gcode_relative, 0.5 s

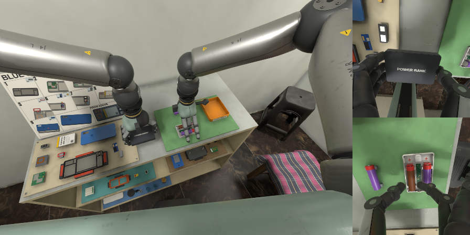R 509 -82 58, 1 0 -100, -97 -23 -1, 22, tips 0 -21 145, 23 101 130, 0 19 147, -23 101 130. L 437 109 96, -1 1 -100, 24 -97 -1, 94, tips 0 57 146, 23 -55 147, 0 -55 147, -23 -55 147. Base. Camera 128 -7 626, 58 -5 -81, -9 -100 0

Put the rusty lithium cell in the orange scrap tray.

T1 G91 G1 X-0.3 Y-1.6 Z-5.6 A0.0 B0.0 C0.0 S22.2
T2 G91 G1 X0.0 Y0.0 Z0.0 A0.0 B0.0 C0.0 S78.7
